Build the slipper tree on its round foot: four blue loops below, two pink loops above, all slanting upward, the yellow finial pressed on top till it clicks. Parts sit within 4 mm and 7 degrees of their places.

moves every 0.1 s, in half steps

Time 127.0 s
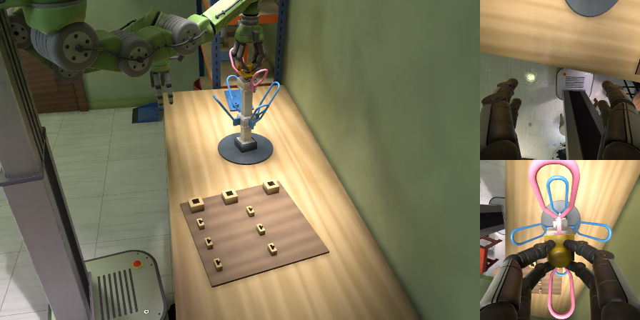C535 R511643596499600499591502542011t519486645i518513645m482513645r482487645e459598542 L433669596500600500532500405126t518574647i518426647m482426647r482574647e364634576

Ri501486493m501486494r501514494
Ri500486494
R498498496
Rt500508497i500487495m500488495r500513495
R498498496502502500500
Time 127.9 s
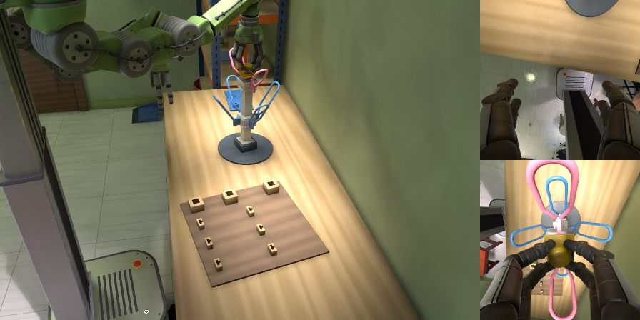C535 R511644596498600499592502540011t519486645i518513645m482513645r482486645e459599542 L433669596500600500532500405126t518574647i518426647m482426647r482574647e364634576

R498506496m500489496r500511496
R498510496i500489496
R498514496
hold
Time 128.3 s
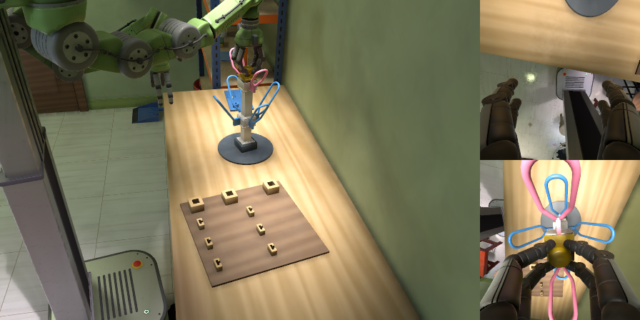C535 R511647596498600499592502540011t519486645i518513645m482513645r482486645e459600542 L433669596500600500532500405126t518574647i518426647m482426647r482574647e364634576

hold
R498498496
Rm500490496
R498500496t500509496i500486494m500487494r500514494
R498504496t500515493i500478489m500478489r500522489
R498510496t499516493i500476488m500477488r500524488
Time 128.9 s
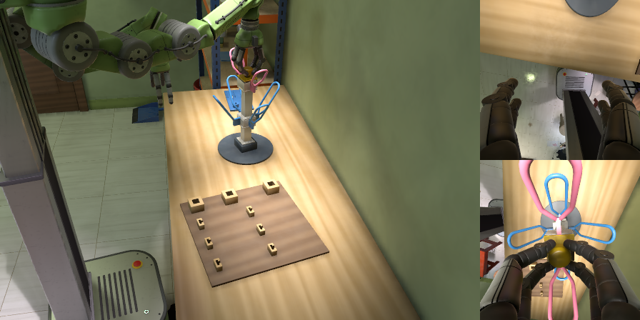C535 R511647596499600499592502540010t519487645i518513645m482512645r482487645e459601542 L433669596500600500532500405126t518574647i518426647m482426647r482574647e364634576

R498514496t499516493i500476488m500477488
R498516496t499515493i500477488m500478489
R498522496t499514493m500479489r500522489
R498528496i500478489m500480490
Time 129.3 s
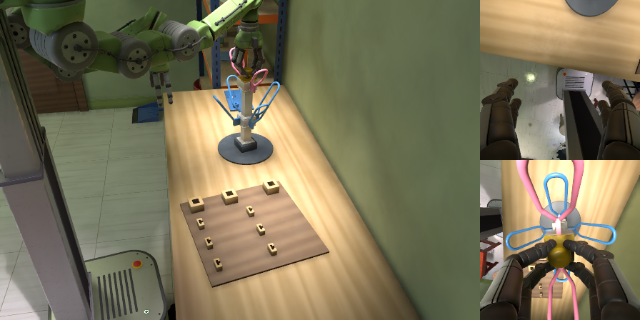C535 R511648596499600500592501540008t519488644i518512644m482511644r482487644e459602542 L433669596500600500532500405126t518574647i518426647m482426647r482574647e364634576

R498532496
R498534496t499515493i500477488m500478489r500523489
Rt499516493i500475487m500477488r500524488
Rt499517492i500474486m500476487r500525487
R498524496m500475487r500526487
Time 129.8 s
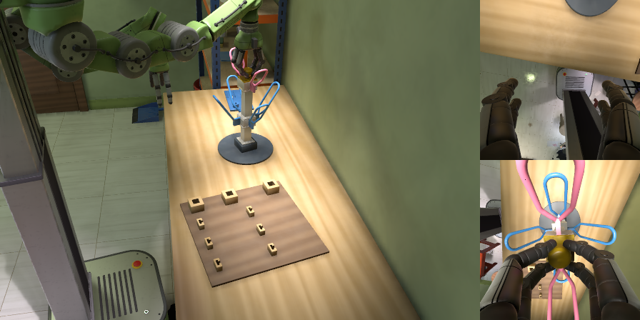C535 R511649596500600501592500540008t520488644i518512644m482511644r482488644e459602542 L433669596500600500532500405126t518574647i518426647m482426647r482574647e364634576

R498512496
R498502496
R498494496
R498488496
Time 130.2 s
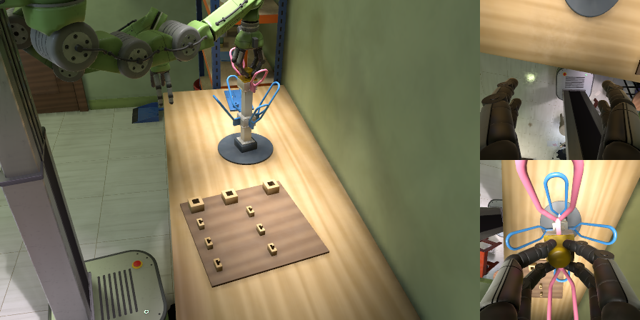C535 R511648596498600499592502540008t520488644i518512644m482511644r482487644e459601542 L434669597500600500532500405126t518574647i518426647m482426647r482574647e364634576

R496486496
Rt499516492i500475487m500477487r500525487
R496492494
Rt499515493i500476488m500478488r500524488
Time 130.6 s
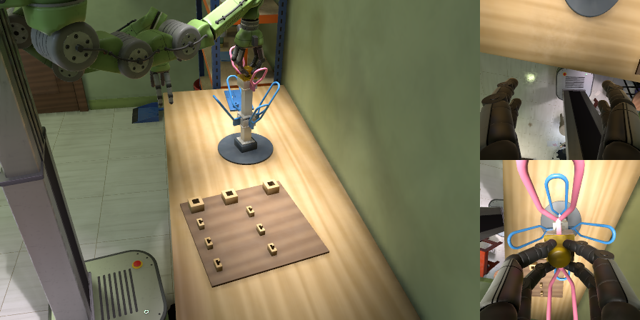C535 R511647596498600499592502540008t520488644i518512644m482511644r482487644e459601542 L433669596500600500532500405126t518574647i518426647m482426647r482574647e364634576

hold
hold
hold
hold
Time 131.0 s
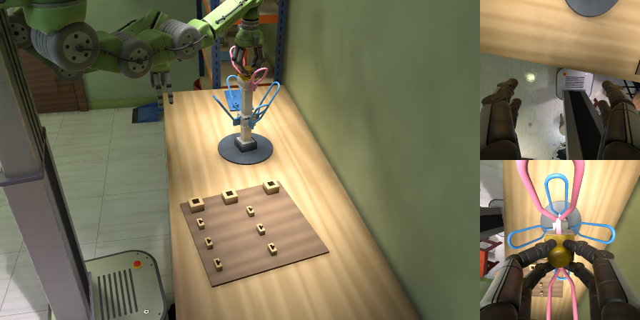C535 R511647596498600499592502540008t520488644i518512644m482511644r482487644e459601542 L433669596500600500532500405126t518574647i518426647m482426647r482574647e364634576

R496502496500498500500i500477488m500479489r500523488
R496508496
R498508496500498500500
Rt499514493i500478489r500522489
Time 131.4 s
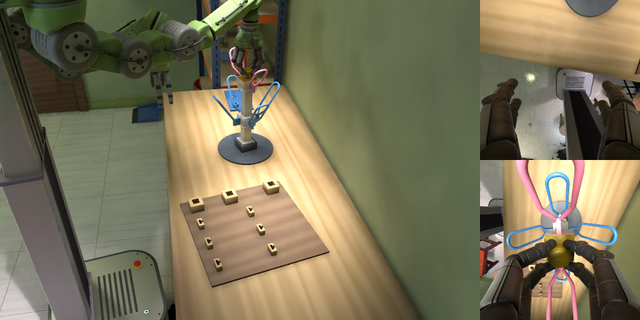C535 R511648596498600499591502541008t520488644i518512644m482511644r482487644e459601542 L433669596500600500532500405126t518574647i518426647m482426647r482574647e364634576

R498500496t499508496i500485493m500487494r500515493
Rt499496500i500501499m500503500r500499499
Rt499487502i500512502m500514502r500488502
Rt499486502i500514502m500515502r500487502
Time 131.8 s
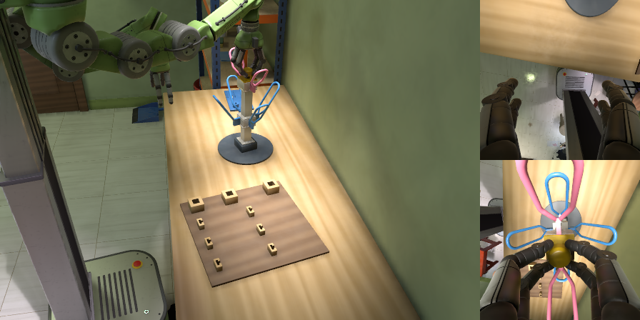C535 R511648596498600499591502541016t519483645i518515645m482515644r482484645e459601542 L433669596500600500532500405126t518574647i518426647m482426647r482574647e364634576

Rt499487502i500514502m500515502r500487502
Rt499496501i500506501m500506501r500494501
Ri500501500r500499500
Rt500498500i500503500m500503500r500497500
R498492496
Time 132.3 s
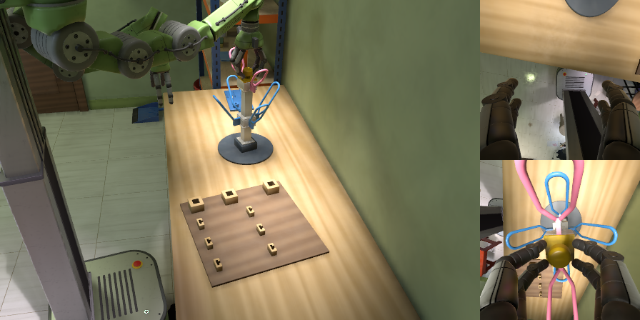C535 R511648596498600499591502541039t518472647i518527647m482528646r482473646e459602542 L433669596500600500532500405126t518574647i518426647m482426647r482574647e364634576

R498488496
R498480496m500501500
R498474496
R498468498
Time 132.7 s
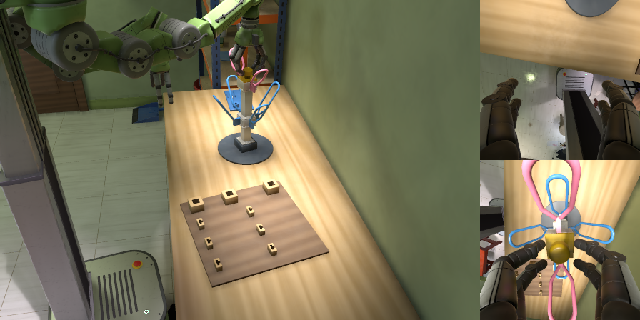C535 R511645596498600499591502541044t518470647i518530647m482530646r482470647e459599542 L433669596500600500532500405126t518574647i518426647m482426647r482574647e364634576

R496466496500500498500
R496458496504500496500
R494450494508500492500
R490438486512500488500
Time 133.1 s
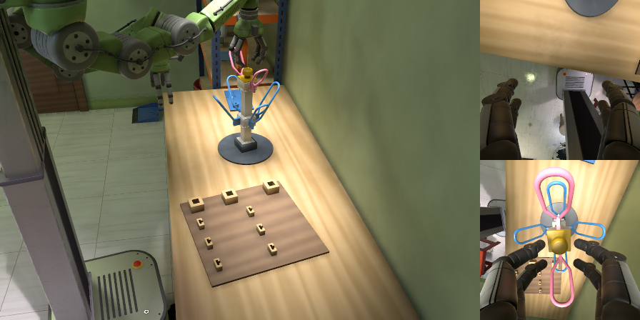C535 R511637596502600502591497541044t518470647i518530647m482530646r482470647e458598541 L433669597500600500532500405126t518574647i518426647m482426647r482574647e364634576

R481432479516500484500e473508473 Le502502500
R469436465518500483500
R457446453518500483500
R452460449516500486500
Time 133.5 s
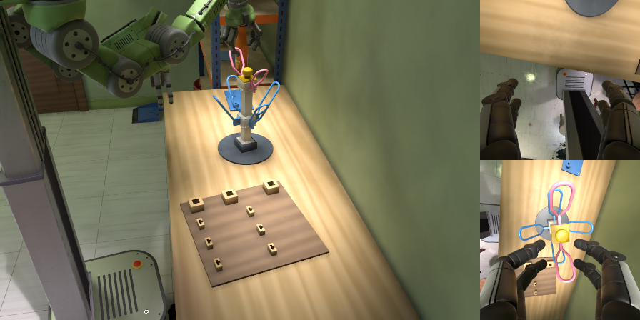C535 R505624590514598515590481540044t518470647i518530647m482530646r482470647e450603533 L433669596500600500532500405126t518574647i518426647m482426647r482574647e364634576

R457466453514500488500
R467478465508500492500
R479486479504500496500
R492494490500500498500
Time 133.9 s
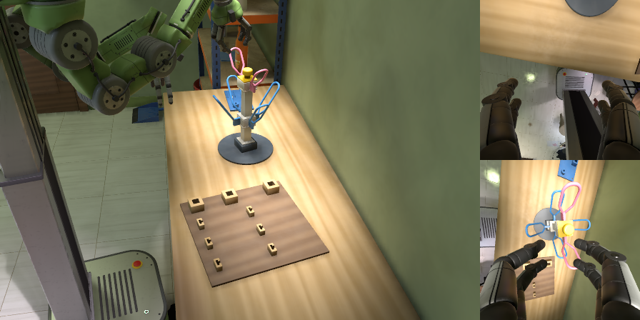C535 R498618583522595522588471538044t518470647i518530647m482530646r482470647e443607526 L433669596500600500532500405126t518574647i518426647m482426647r482574647e364634576

hold
hold
hold
hold
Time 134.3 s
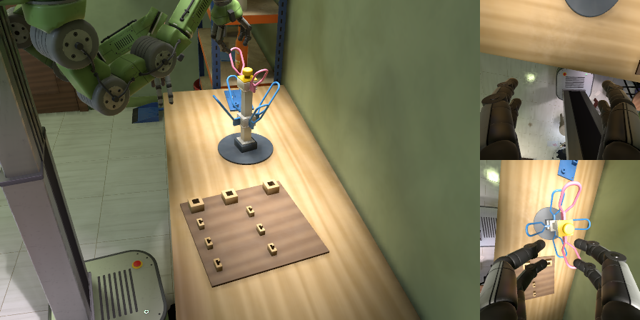C535 R499618583522595522588471538044t518470647i518530647m482530646r482470647e443607526 L433669596500600500532500405126t518574647i518426647m482426647r482574647e364634576

hold
hold
hold
hold
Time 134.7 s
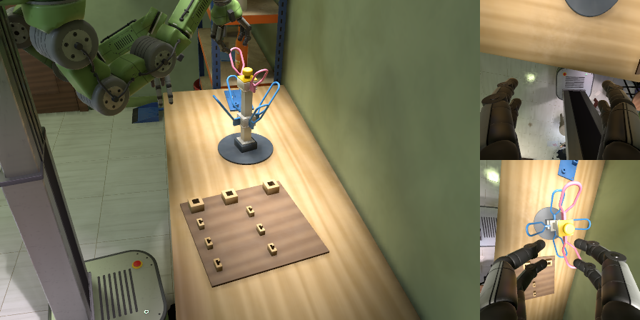C535 R498618583522595522588471538044t518470647i518530647m482530646r482470647e443607526 L433669596500600500532500405126t518574647i518426647m482426647r482574647e364634576

hold
hold
hold
hold
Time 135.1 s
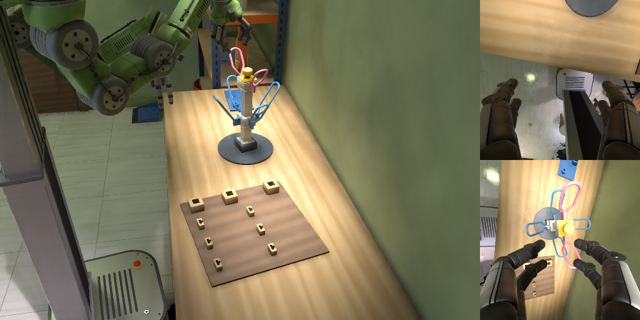C535 R498618583522595522588471538044t518470647i518530647m482530646r482470647e443607526 L433669596500600500532500405126t518574647i518426647m482426647r482574647e364634576

done
